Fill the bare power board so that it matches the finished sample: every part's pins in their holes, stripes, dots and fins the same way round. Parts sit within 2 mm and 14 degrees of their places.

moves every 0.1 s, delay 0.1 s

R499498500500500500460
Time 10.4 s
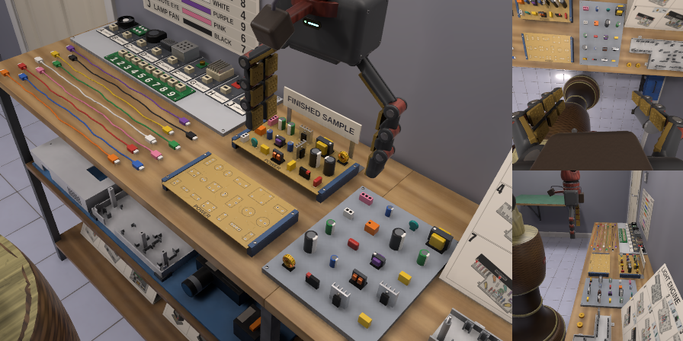C540 R511579359500600500578500437132e426456331

R502501501500498500460
R507506503500494500460
R515513505500488500500
R523519508500482500460
R531527511500476500460
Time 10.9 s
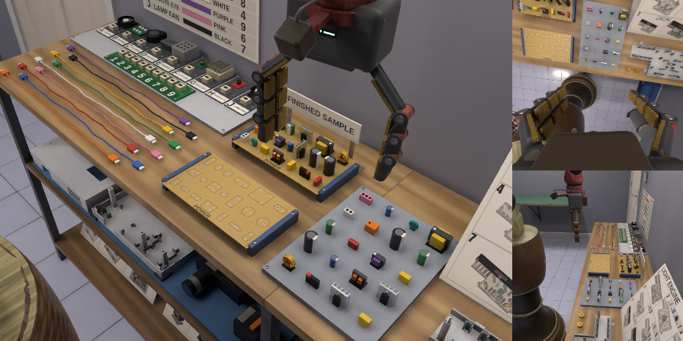C540 R516583360500600500584500447119e430458332

R537533513501471499460
R541538514501467499460
R542541515501465499460
R541544515500465499460
R539547514501464498460
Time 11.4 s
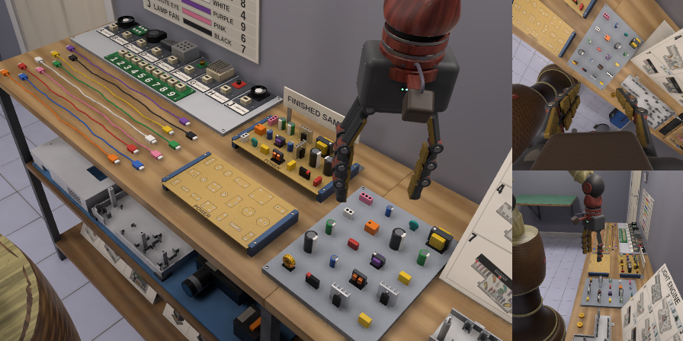C540 R536602367499600500600501498074e454469340

R535548513501465498460
R531548511501466498460
R524546509501469498468
R517542506501473498500
R510536504501478498500
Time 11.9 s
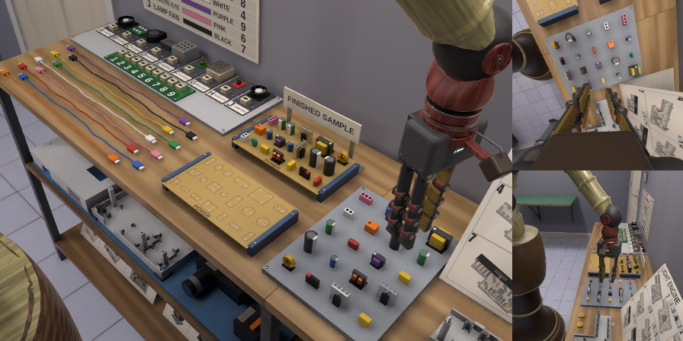C540 R553627373499600500584501554028e475489347

R504529502500483499500
R500522500500489499500
R499515500
R499507500
hold
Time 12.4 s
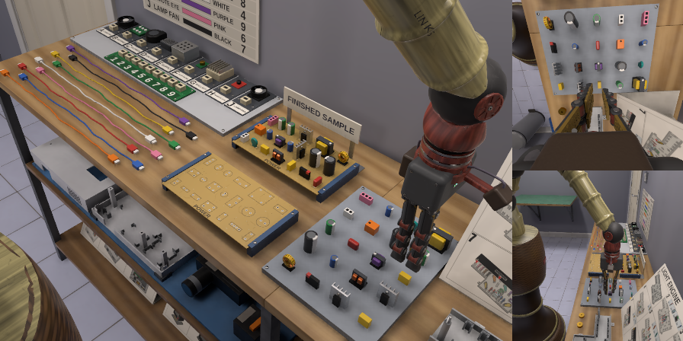C540 R555640374499600500571500570019e482499349

hold
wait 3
R498497499
hold
hold
R498498500
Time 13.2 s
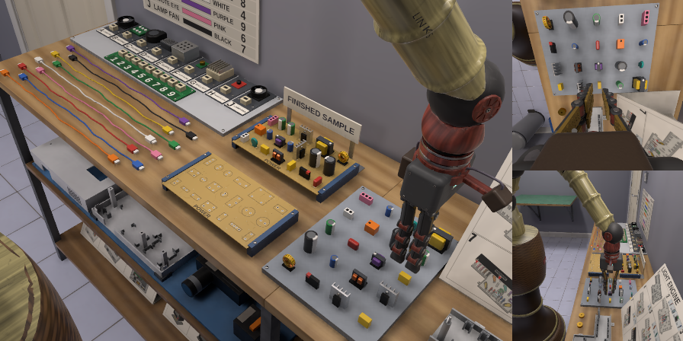C540 R555640374500600500571500570019e482499349

hold
hold
R499502501
R500506502500499500500
R501512502
R501516502
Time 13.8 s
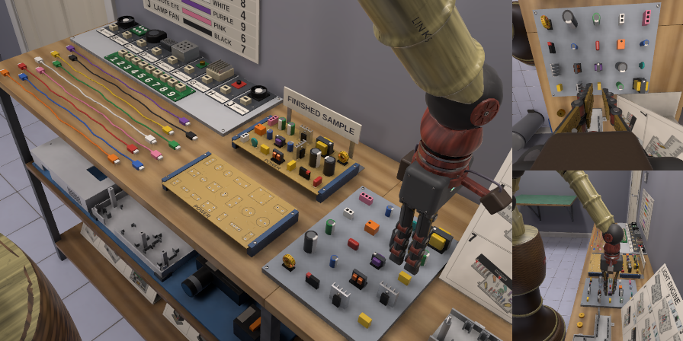C540 R555642374500600500571500571019e483500350

R500518501
R499518501
R498516500
R498515500500500499481
R499511499
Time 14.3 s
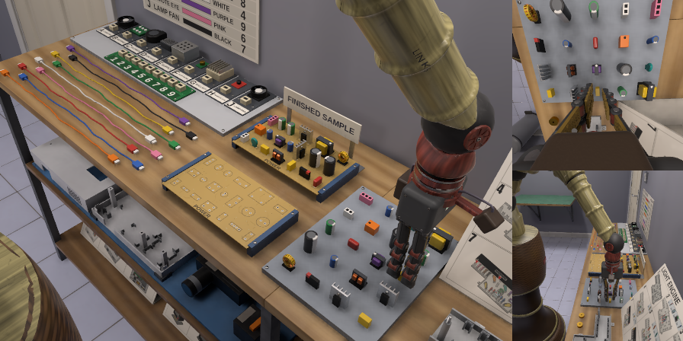C540 R555652375499600500571501571019e486506351

R499506500
hold
hold
hold
hold
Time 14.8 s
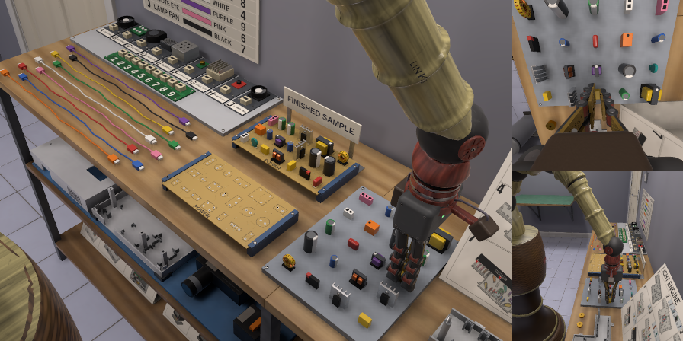C540 R555655375500600500571500571009e487509352

R499491500
R498482500500502500500
R492472503500509500500
R482468507500518500500
R466470514500525500500
